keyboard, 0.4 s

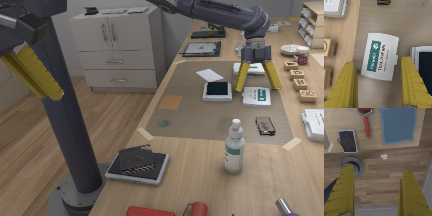R -235 183 307, 0 100 0, -42 0 -91, 110. L 294 435 792, -2 91 -42, -100 0 4, 106. Camera 447, -5 51 86, 99 10 0

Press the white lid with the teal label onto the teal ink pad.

L> f1 x34
